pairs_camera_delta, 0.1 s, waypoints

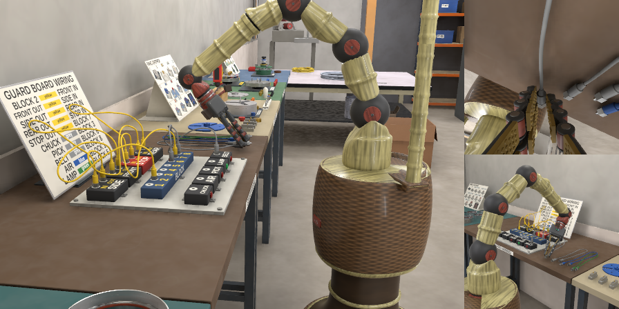R 31 -55 1770, 63 75 22, -33 0 94, 12. Base. Camera 1322, 1 -96 -27

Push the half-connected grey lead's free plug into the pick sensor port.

position x=+1 y=-43 z=-24 rotation rx=+1.9 ry=-0.6 rz=+8.0 grip=-12 | base forward=+0 left=+0 turn_left=+0.0
